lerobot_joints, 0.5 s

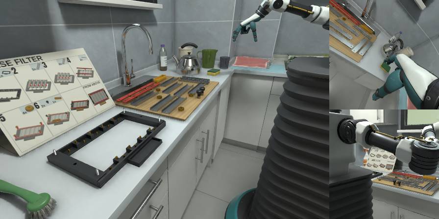R joints 11 74 124 64 -73 24, 453 -392 261, 1 -3 -100, 99 16 0, 96, tips 15 -12 123, 24 105 124, 6 106 125, -10 40 67, -21 39 60. Torso joints 356. Base. Camera 86 802 359, 58 -69 -43, -77 -63 -2
{"j1.pos": 10.6, "j2.pos": 73.6, "j3.pos": 123.8, "j4.pos": 64.3, "j5.pos": -73.1, "j6.pos": 24.0, "grip.pos": 100, "thumb_x.pos": 15.0, "thumb_y.pos": -12.3, "thumb_z.pos": 123.0, "index_x.pos": 23.7, "index_y.pos": 105.4, "index_z.pos": 124.3, "middle_x.pos": 6.1, "middle_y.pos": 106.3, "middle_z.pos": 125.3, "ring_x.pos": -10.2, "ring_y.pos": 40.4, "ring_z.pos": 66.8, "little_x.pos": -20.9, "little_y.pos": 38.6, "little_z.pos": 60.1, "t1.pos": 356.4, "forward.pos": 0.0, "left.pos": 0.0, "turn_left.pos": 0.0}

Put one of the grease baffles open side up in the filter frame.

{"j1.pos": 18.7, "j2.pos": 60.0, "j3.pos": 123.0, "j4.pos": 66.6, "j5.pos": -84.0, "j6.pos": 9.7, "grip.pos": 100, "thumb_x.pos": 14.9, "thumb_y.pos": -12.0, "thumb_z.pos": 123.1, "index_x.pos": 23.1, "index_y.pos": 105.6, "index_z.pos": 124.3, "middle_x.pos": 5.9, "middle_y.pos": 106.3, "middle_z.pos": 125.3, "ring_x.pos": -10.2, "ring_y.pos": 40.5, "ring_z.pos": 65.9, "little_x.pos": -20.8, "little_y.pos": 38.7, "little_z.pos": 59.4, "t1.pos": 356.4, "forward.pos": 0.0, "left.pos": 0.0, "turn_left.pos": 0.0}
